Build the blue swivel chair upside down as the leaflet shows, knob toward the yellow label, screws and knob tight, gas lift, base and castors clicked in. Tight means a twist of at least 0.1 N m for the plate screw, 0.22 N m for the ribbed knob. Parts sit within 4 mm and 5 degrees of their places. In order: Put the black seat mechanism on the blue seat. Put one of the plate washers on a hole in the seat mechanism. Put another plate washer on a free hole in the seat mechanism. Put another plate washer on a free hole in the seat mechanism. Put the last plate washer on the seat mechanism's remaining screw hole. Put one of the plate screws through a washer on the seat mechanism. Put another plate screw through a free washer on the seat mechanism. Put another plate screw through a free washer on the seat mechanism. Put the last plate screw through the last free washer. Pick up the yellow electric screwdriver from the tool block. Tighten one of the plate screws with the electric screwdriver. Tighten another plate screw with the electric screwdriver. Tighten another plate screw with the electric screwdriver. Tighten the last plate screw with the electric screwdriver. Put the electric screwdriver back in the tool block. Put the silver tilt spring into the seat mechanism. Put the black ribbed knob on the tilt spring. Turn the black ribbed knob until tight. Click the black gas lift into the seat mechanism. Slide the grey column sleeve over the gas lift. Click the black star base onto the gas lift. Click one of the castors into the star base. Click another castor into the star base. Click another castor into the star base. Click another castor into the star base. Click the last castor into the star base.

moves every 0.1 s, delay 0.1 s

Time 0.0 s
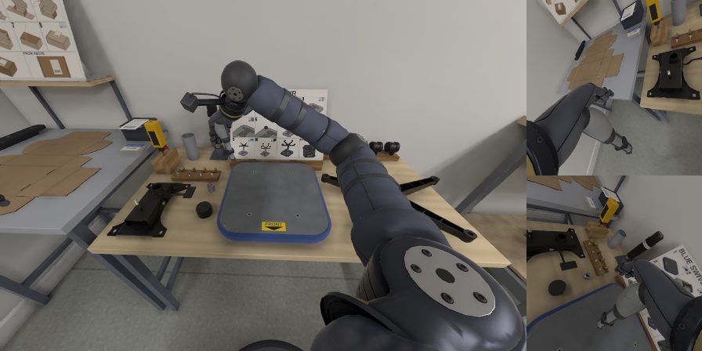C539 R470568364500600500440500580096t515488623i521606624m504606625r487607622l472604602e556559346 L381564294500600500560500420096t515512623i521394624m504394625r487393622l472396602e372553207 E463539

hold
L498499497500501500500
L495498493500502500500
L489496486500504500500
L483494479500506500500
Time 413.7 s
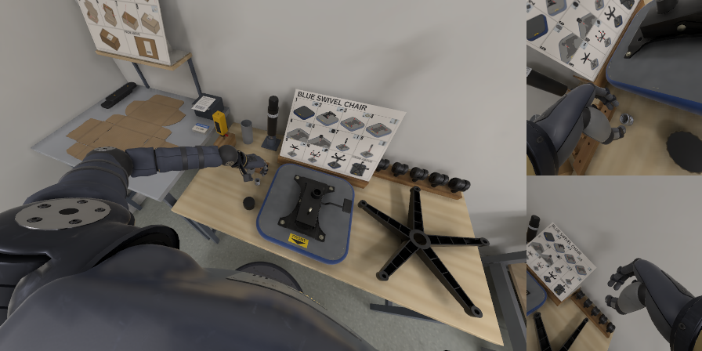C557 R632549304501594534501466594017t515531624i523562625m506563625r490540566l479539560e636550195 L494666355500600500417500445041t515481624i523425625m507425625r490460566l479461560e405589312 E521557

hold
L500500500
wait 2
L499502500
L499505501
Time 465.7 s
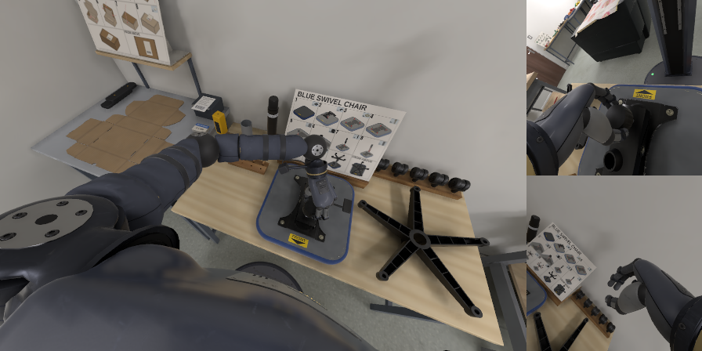C557 R632549304501594534501466594017t515531624i523562625m506563625r490540566l479539560e636550195 L543643308501600500463500593049t518488624i523424625m505425625r490457556l478458551e459590327 E521557

Lt498507500i500490500m501487500r501503503l501502505
Lt498503500m501491500r500501505l500501504
Lr500501503l501502504
Lt499499500r500499505l501501504
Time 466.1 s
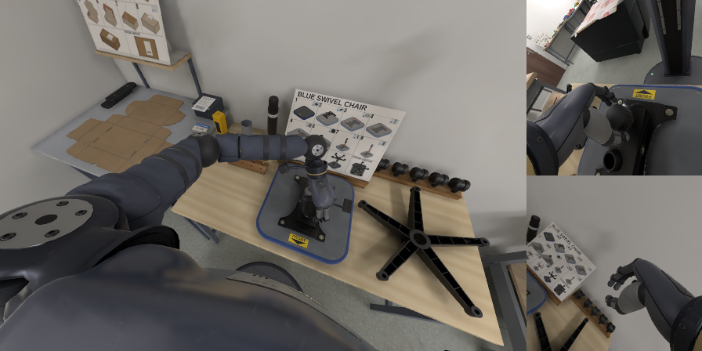C557 R632549304501594534501466594017t515531624i523562625m506563625r490540566l479539560e636550195 L543643308501600500464500593067t516495625i524414626m506412625r490459559l478460554e460590327 E521557

Ll501501504
hold
Lr500500502
Ll500500501
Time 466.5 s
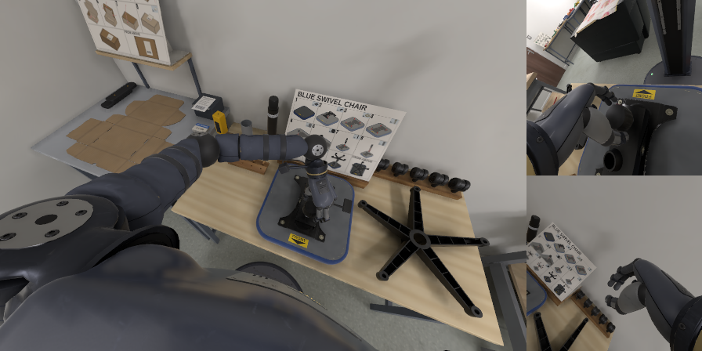C557 R632549304501594534501466594017t515531624i523562625m506563625r490540566l479539560e636550195 L543643308501600500464500593066t516494624i524413626m506412625r490459565l479461559e460590327 E521557

Lr500501501
L499498500r500501501
L499494500
L500487500
L500480500
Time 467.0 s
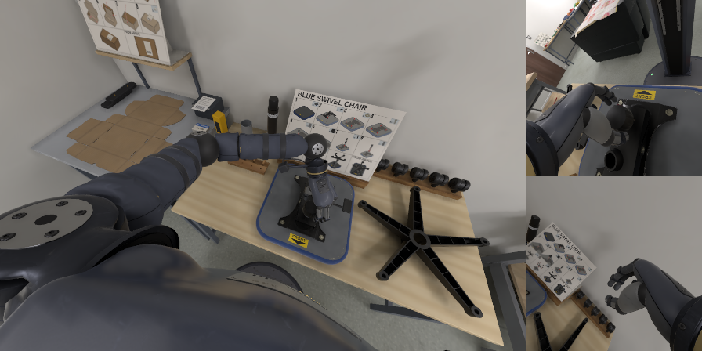C557 R632549304501594534501466594017t515531624i523562625m506563625r490540566l479539560e636550195 L543641308501600500464500593066t516494624i524413626m506412625r490460566l479461560e459589327 E521557

L499475503500498500500
L498472506500496501500
L497472511500492501500e492485508
L496474515499489500500e487485508
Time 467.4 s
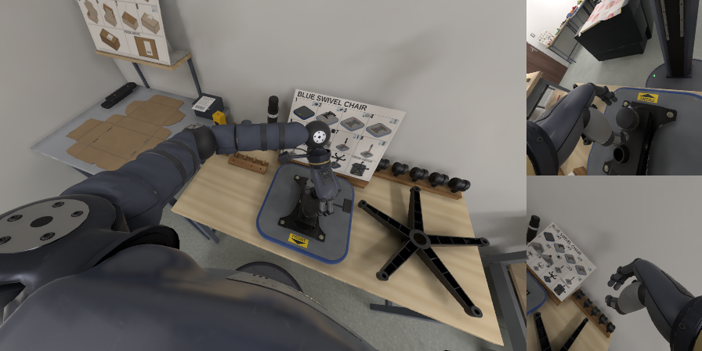C557 R632549304501594534501466594017t515531624i523562625m506563625r490540566l479539560e636550195 L543630310500600500460500591066t516494624i524413626m506412625r490460566l479461560e458585329 E521557

L494477520499486500500
L493479523500483500500
L493479525500482500500
L493480526500482500500
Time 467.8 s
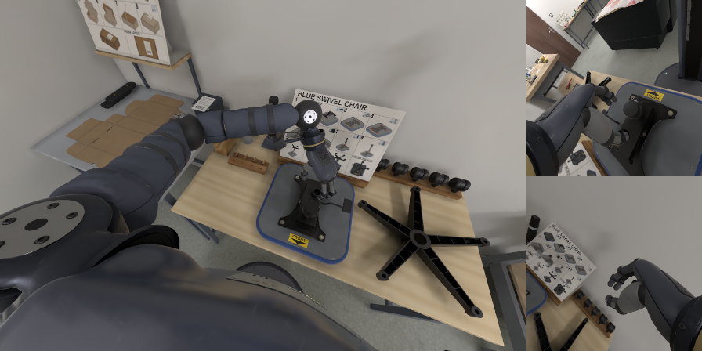C557 R632549304501594534501466594017t515531624i523562625m506563625r490540566l479539560e636550195 L540620319500600500440500580066t516494624i524413626m506412625r490460566l479461560e452579332 E521557

L493481526500482500500
L492482527500481500500
L492484528500481500500
L492486530500482500500
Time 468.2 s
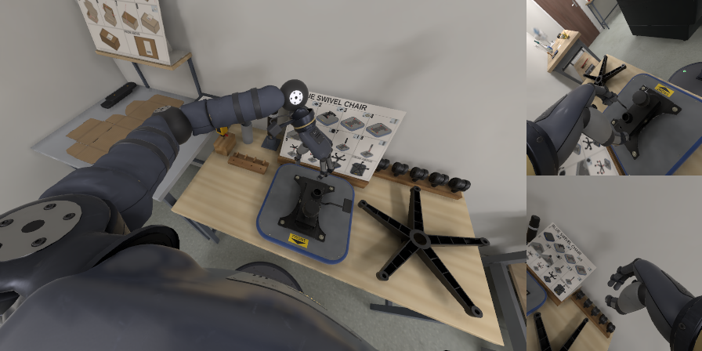C557 R632549304501594534501466594017t515531624i523562625m506563625r490540566l479539560e636550195 L537612330500600500420500560066t516494624i524413626m506412625r490460566l479461560e444575333 E521557

L491488531500482500500
L491489532500482500500
L491490533501482500500
L491490533501482500500e489488501
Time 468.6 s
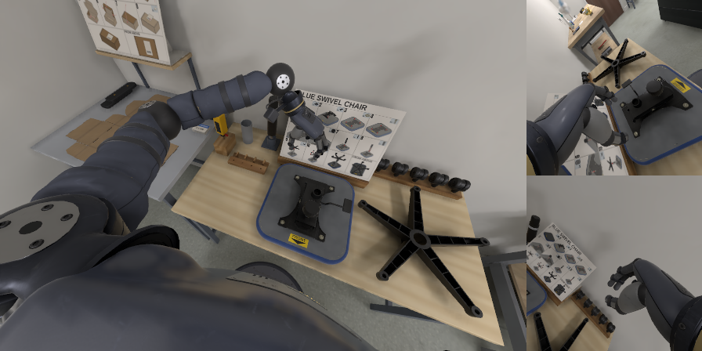C557 R632549304501594534501466594017t515531624i523562625m506563625r490540566l479539560e636550195 L533606344500600499407500536066t516494624i524413626m506412625r490460566l479461560e438572333 E521557

L491490533500481500500
L490490533500481500500
L491491532500482500500
L491491531500482500500
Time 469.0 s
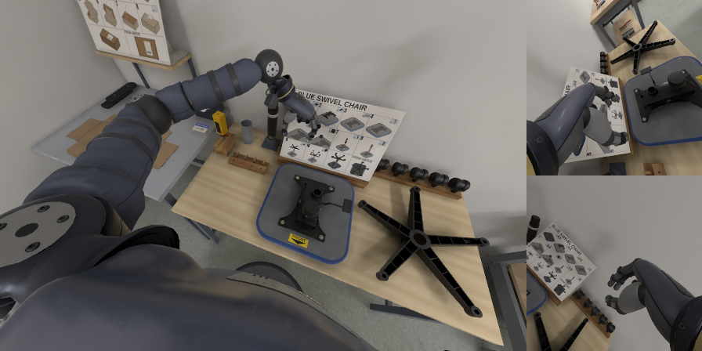C557 R632549304501594534501466594017t515531624i523562625m506563625r490540566l479539560e636550195 L529603358500600500400500509066t516494624i524413626m506412625r490460566l479461560e434568334 E521557

L492493530501482500500
L492494529501482500500
L492494529500482500500
L492495528500482500500
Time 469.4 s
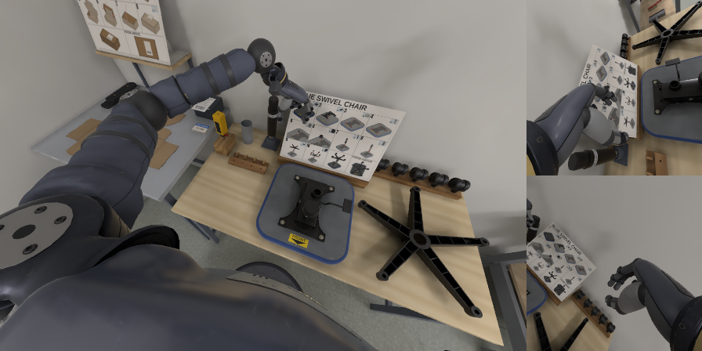C557 R632549304501594534501466594017t515531624i523562625m506563625r490540566l479539560e636550195 L525600372500600500402500481066t516494624i524413626m506412625r490460566l479461560e432565334 E521557

L492496528501481500500
L492496528501481500500
L493495528500482500500
L493495528500482500500
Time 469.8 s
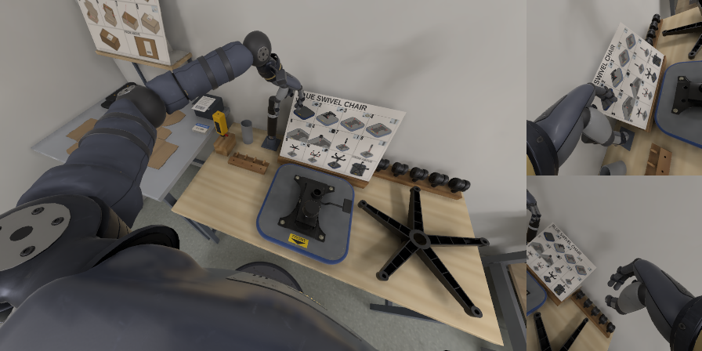C557 R632549304501594534501466594017t515531624i523562625m506563625r490540566l479539560e636550195 L522598384501600500411500455066t516494624i524413626m506412625r490460566l479461560e432563334 E521557

L492496528500482500500e506491503
L491498530501482500500
L491500533501482500500
L490503537500482500500
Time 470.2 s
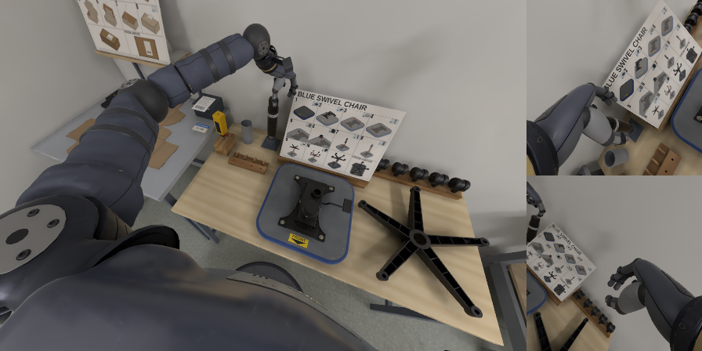C557 R632549304501594534501466594017t515531624i523562625m506563625r490540566l479539560e636550195 L518596397501600500426500432066t516494624i524413626m506412625r490460566l479461560e435560335 E521557

L490507540500482500500
L489512541501483501500
L490514537501485501500
L492514530501488500500
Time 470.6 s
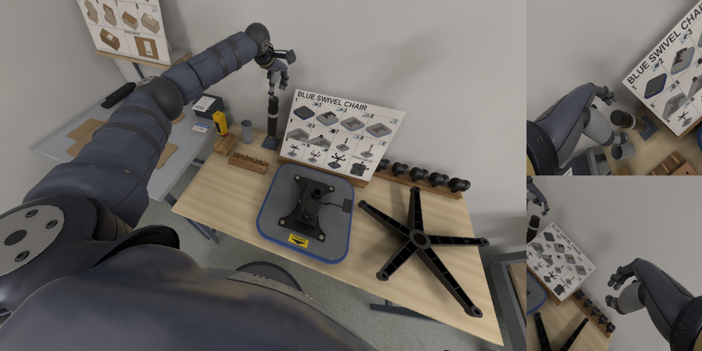C557 R632549304501594534501466594017t515531624i523562625m506563625r490540566l479539560e636550195 L513600414500600499446500416066t516494624i524413626m506412625r490460566l479461560e443559336 E521557

L495512520501492500500
L497510510
L498507504
L499503501500499500500
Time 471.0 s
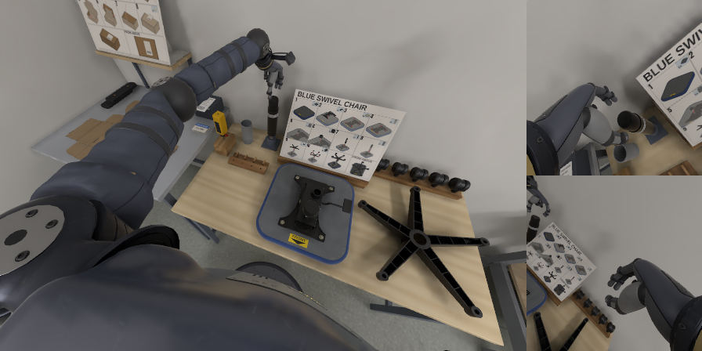C557 R632549304501594534501466594017t515531624i523562625m506563625r490540566l479539560e636550195 L511605422500600500455500411066t516494624i524413626m506412625r490460566l479461560e451560337 E521557

hold
hold
hold
hold
L500504499
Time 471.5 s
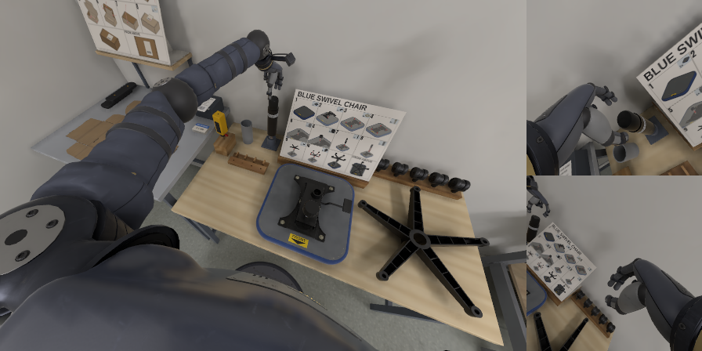C557 R632549304501594534501466594017t515531624i523562625m506563625r490540566l479539560e636550195 L511605422500600500456500410066t516494624i524413626m506412625r490460566l479461560e451560337 E521557

L500509499500501500500
L500516499
L500521499
L500526500
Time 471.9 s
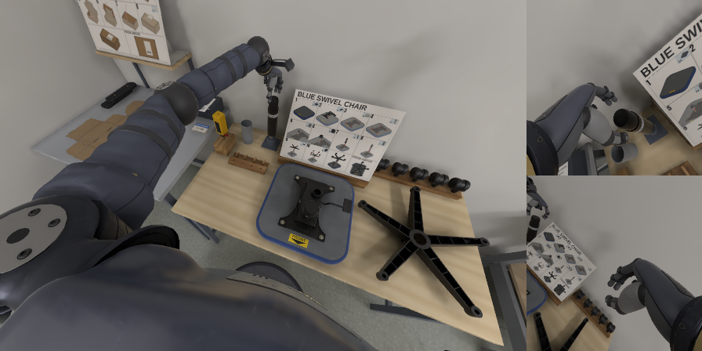C557 R632549304501594534501466594017t515531624i523562625m506563625r490540566l479539560e636550195 L511610421500600500455500411066t516494624i524413626m506412625r490460566l479461560e451562336 E521557

L500528500501500500500
L500529500e503510498
L500528500
L500525500
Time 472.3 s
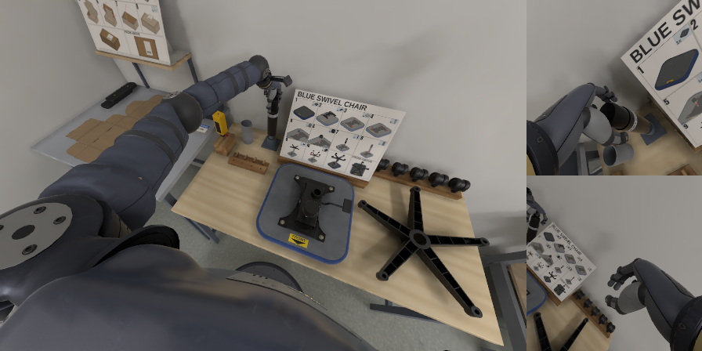C557 R632549304501594534501466594017t515531624i523562625m506563625r490540566l479539560e636550195 L511622421500600500455500411066t516494624i524413626m506412625r490460566l479461560e452568335 E521557

L500521499
L500513500
L500508500
L500503500
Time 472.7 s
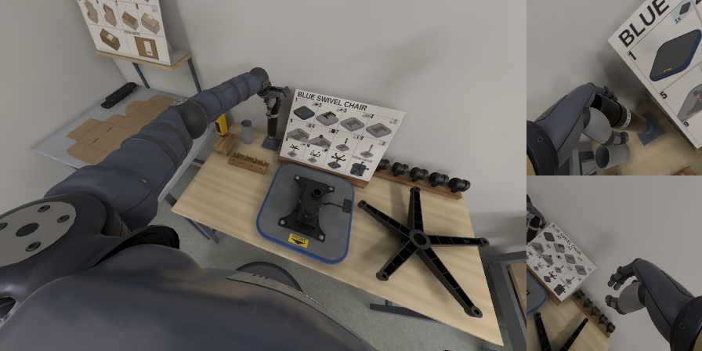C557 R632549304501594534501466594017t515531624i523562625m506563625r490540566l479539560e636550195 L511630421500600500455500411066t516494624i524413626m506412625r490460566l479461560e455571334 E521557

Lt499500500
hold
L500502500
Li500503500m500504500
Li500504500m500505500
Li500504500m500505500
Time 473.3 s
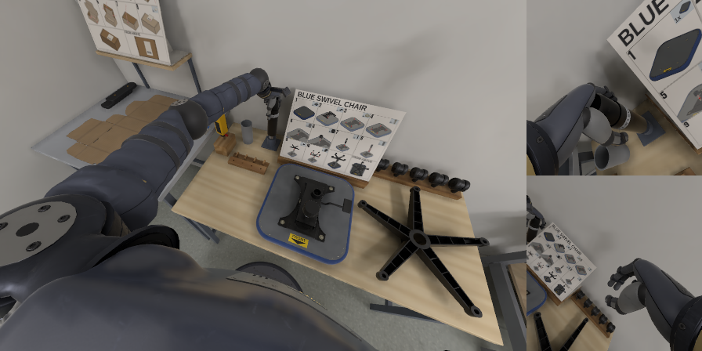C557 R632549304501594534501466594017t515531624i523562625m506563625r490540566l479539560e636550195 L511630422500600501455501411066t515494624i524413626m506413625r490460566l479461560e455572335 E521557

Li500504500m500505500
Li500504500m500505500
Li500505500m500505500
Li500505500m500505500
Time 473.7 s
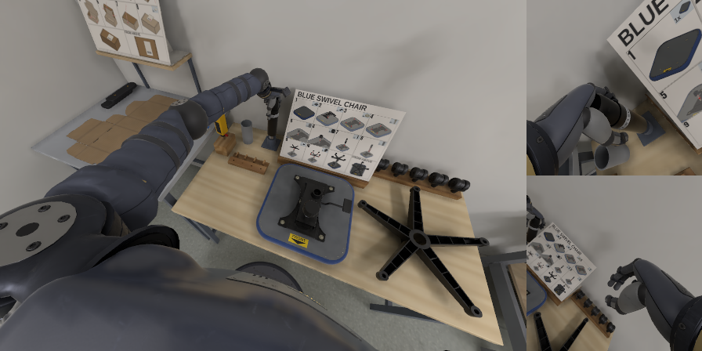C557 R632549304501594534501466594017t515531624i523562625m506563625r490540566l479539560e636550195 L511630422500600501455501411060t515494624i523419626m506420626r490460566l479461560e455572335 E521557

Li500505500m500505500
Li500505500m500505500
Li500506500m500505500
Lt500499500i500501500m500501500
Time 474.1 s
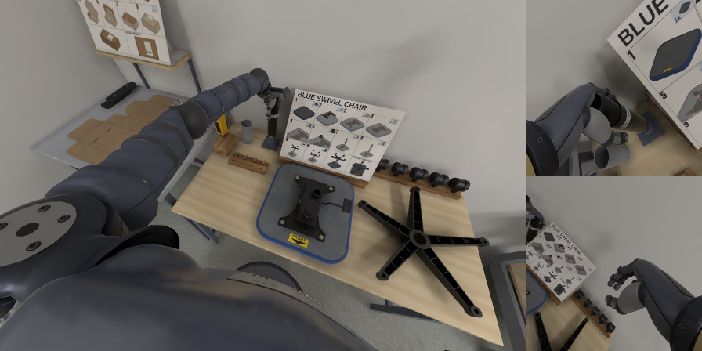C557 R632549304501594534501466594017t515531624i523562625m506563625r490540566l479539560e636550195 L511630422500600501455501411053t515494624i524425626m506426626r490460566l479461560e455572335 E521557

Lt501484500i499507499m500506498r500500499l500499499
L499502499499500501500t502470496i499514497m500513495r500500497l501500497
Lt503462491i498520494m500519492l501500497
Lt502470493i498521494r500500497l501500497
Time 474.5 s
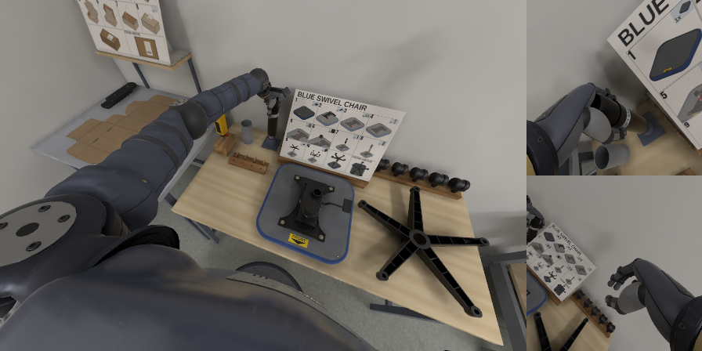C557 R632549304501594534501466594017t515531624i523562625m506563625r490540566l479539560e636550195 L511630422500600501455501411042t515484624i524426626m506428625r490460564l479461558e455572335 E521557

Lt502466490i497526492m499524491r500500497l501500497
Lm499524492r500500497
Li497526493r500500497l500500498
hold
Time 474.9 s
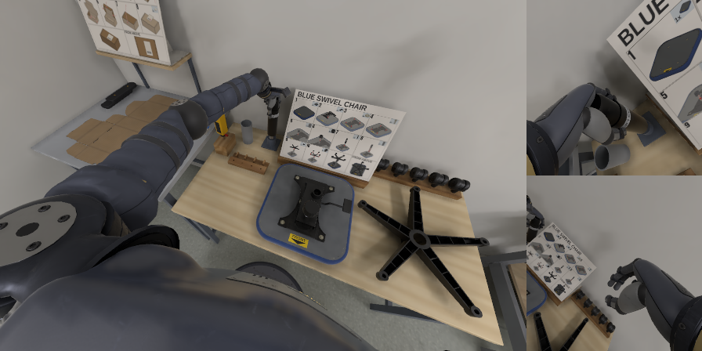C557 R632549304501594534501466594017t515531624i523562625m506563625r490540566l479539560e636550195 L511630422500600501455501411041t515485624i523427625m506429625r490460560l480461555e455572334 E521557

L499501499t502464490i498525493r500499497l500499498
L499498499
L499493499
L500485499m499522491r499499498l500499499
L500475499
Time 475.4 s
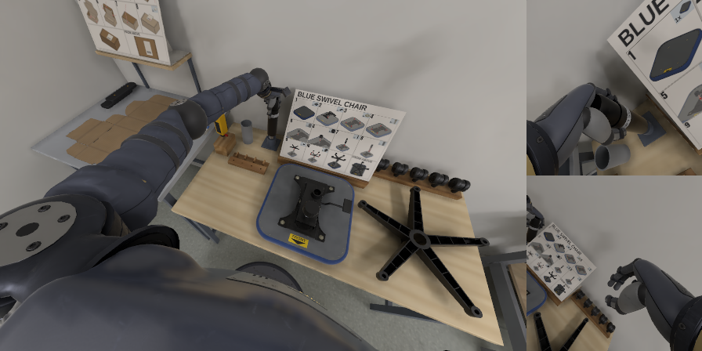C557 R632549304501594534501466594017t515531624i523562625m506563625r490540566l479539560e636550194 L511630421500600501455501411041t515485624i525428626m506430626r491459558l479460552e454571334 E521557

L500466498
L499461497r500498499l500499499
L500460495498501500500
L499461492498502501500
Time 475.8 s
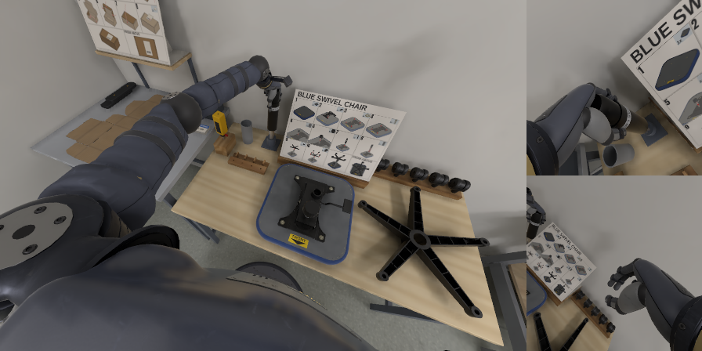C557 R632549304501594534501466594017t515531624i523562625m506563625r490540566l479539560e636550195 L511619421500600501455501411041t515485624i525428626m505431626r490458556l478459551e451567335 E521557

L499461488499503501500e484483501
L499461484500504500500e481483502
L500464479500506500500e478486499
L502468473499507500500e479490498
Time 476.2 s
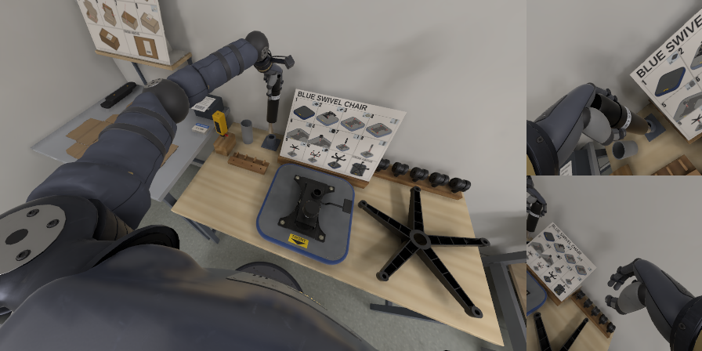C557 R632549304501594534501466594017t515531624i523562625m506563625r490540566l479539560e636550194 L511603417499600500451500413041t514485624i525428626m505431626r490457556l478458551e445560336 E521557

L504475467499508500500e478494497
L507481463499509499500t504463489i496524492e478498496
L510488459499510500500e481499496
L513493456499510500500e484501496
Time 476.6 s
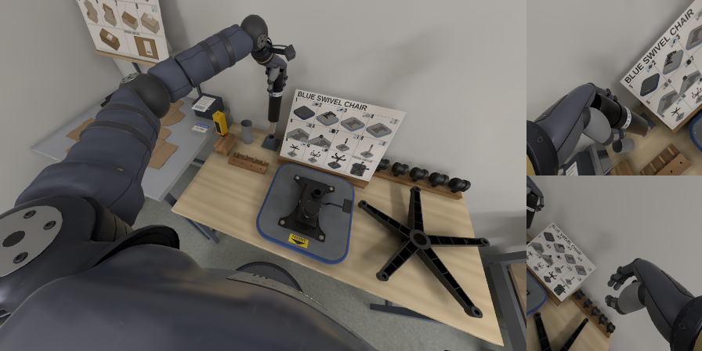C557 R632549304501594534501466594017t515531624i523562625m506563625r490540566l479539560e636550195 L513593403500600500441500419040t514485624i525428626m505431626r490457556l478458551e436558335 E521557

L516495454499510500500e488500497
L519496453499510500500
L521497452499510500500
L523498451499510499500
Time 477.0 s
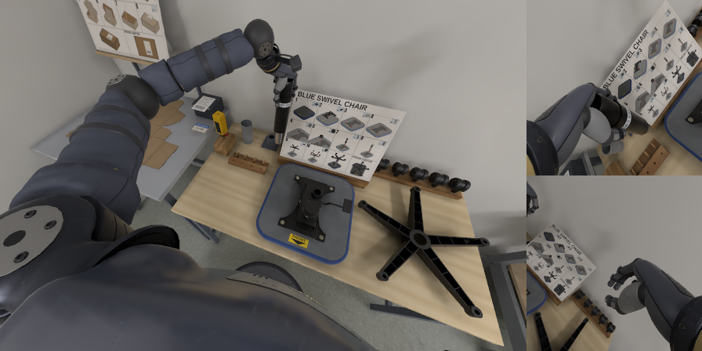C557 R632549304501594534501466594017t515531624i523562625m506563625r490540566l479539560e636550195 L519592384499600500430499429041t514486624i525428626m505431626r490457556l478458551e430558334 E521557

L524497452499510499500
L525497452500510500500
L526497453500509500500
L527498454499510500500e515500503
